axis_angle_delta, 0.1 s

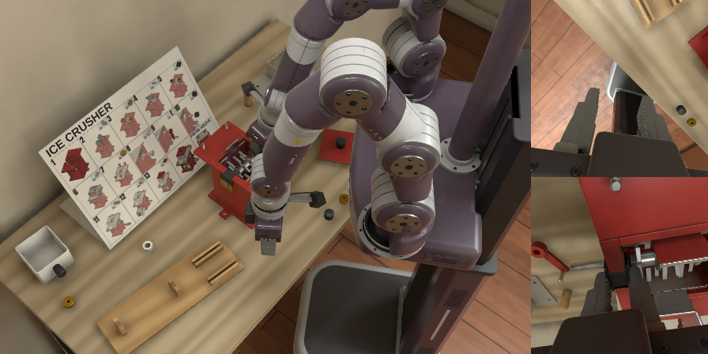R 367 -83 157, 25 -17 -95, 50 87 -2, 23. L 291 211 243, 0 0 -100, 10 -100 0, 44. Base. Camera 186 820 1364, 10 -55 -83, -98 -18 0

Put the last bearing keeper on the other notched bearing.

right position: 0.1 0.0 -0.1; rotation: 0.37 -0.91 -0.19 0.1; gripper: 3.8
left position: 0.0 0.0 0.0
base: 0.0 0.0 0.0
